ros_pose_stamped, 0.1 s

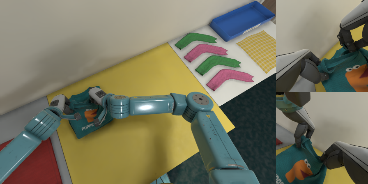R 576 -49 125, 15 36 -92, 98 8 19, 0, tips 5 62 114, 21 41 122, 4 79 124. L 608 57 126, 3 -2 -100, -99 10 -3, 5, tips 14 -30 125, 21 -50 125, 7 -50 126. Base. Camera 304 -127 722, 33 -20 -92, -51 -86 0
right_pose: {position: {x: 0.5757, y: -0.0492, z: 0.1251}, orientation: {x: -0.653, y: -0.731, z: -0.188, w: 0.062}}
right_gripper: {position: 0.0000}
right_thumb: {thumb_x: 0.0045, thumb_y: 0.0624, thumb_z: 0.1144}
right_index: {index_x: 0.0208, index_y: 0.0415, index_z: 0.1222}
right_middle: {middle_x: 0.0043, middle_y: 0.0786, middle_z: 0.1239}
left_pose: {position: {x: 0.6076, y: 0.0572, z: 0.1264}, orientation: {x: -0.672, y: 0.740, z: -0.018, w: 0.004}}
left_gripper: {position: 0.0047}
left_thumb: {thumb_x: 0.0141, thumb_y: -0.0304, thumb_z: 0.1249}
left_index: {index_x: 0.0209, index_y: -0.0502, index_z: 0.1254}
left_middle: {middle_x: 0.0065, middle_y: -0.0499, middle_z: 0.1257}
base: {forward: 0.0000, left: 0.0000, turn_left: 0.000}

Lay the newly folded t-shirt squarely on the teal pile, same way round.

right_pose: {position: {x: 0.5838, y: -0.0514, z: 0.1176}, orientation: {x: -0.654, y: -0.731, z: -0.179, w: 0.073}}
right_thumb: {thumb_x: 0.0195, thumb_y: 0.0801, thumb_z: 0.1029}
right_index: {index_x: 0.0173, index_y: 0.0210, index_z: 0.1088}
right_middle: {middle_x: 0.0043, middle_y: 0.0768, middle_z: 0.1235}
left_pose: {position: {x: 0.6165, y: 0.0593, z: 0.1184}, orientation: {x: -0.672, y: 0.741, z: -0.009, w: -0.006}}
left_gripper: {position: 0.0005}
left_thumb: {thumb_x: 0.0178, thumb_y: -0.0606, thumb_z: 0.1137}
left_index: {index_x: 0.0192, index_y: -0.0323, index_z: 0.1167}
left_middle: {middle_x: 0.0053, middle_y: -0.0391, middle_z: 0.1199}
